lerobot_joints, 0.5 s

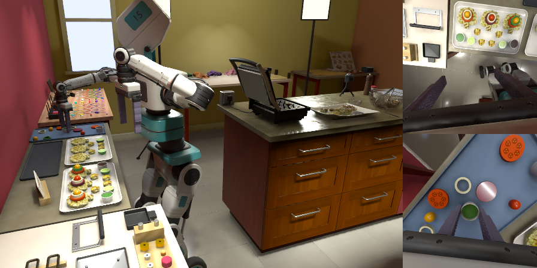R joints 84 84 -92 90 -91 83 -15, 401 -534 29, 0 0 -100, -36 93 0, 46. L joints 127 72 -91 115 -63 115 -131, 330 340 277, 0 0 -100, 0 -100 0, 128. Torso joints 367. Base. Camera 749 1414 648, -54 -77 -34, -82 57 0
{"right_j1.pos": 84.5, "right_j2.pos": 83.7, "right_j3.pos": -91.8, "right_j4.pos": 90.2, "right_j5.pos": -90.8, "right_j6.pos": 82.8, "right_j7.pos": -14.6, "right_grip.pos": 36, "left_j1.pos": 126.9, "left_j2.pos": 72.2, "left_j3.pos": -91.0, "left_j4.pos": 115.3, "left_j5.pos": -63.4, "left_j6.pos": 115.2, "left_j7.pos": -130.9, "left_grip.pos": 100, "t1.pos": 367.3, "forward.pos": 0.0, "left.pos": 0.0, "turn_left.pos": 0.0}

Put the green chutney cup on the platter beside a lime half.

{"right_j1.pos": 86.6, "right_j2.pos": 84.3, "right_j3.pos": -89.4, "right_j4.pos": 92.9, "right_j5.pos": -90.6, "right_j6.pos": 87.4, "right_j7.pos": -12.5, "right_grip.pos": 34, "left_j1.pos": 126.9, "left_j2.pos": 72.3, "left_j3.pos": -91.0, "left_j4.pos": 115.3, "left_j5.pos": -63.4, "left_j6.pos": 115.2, "left_j7.pos": -130.9, "left_grip.pos": 100, "t1.pos": 367.4, "forward.pos": -0.1, "left.pos": 0.0, "turn_left.pos": 0.0}
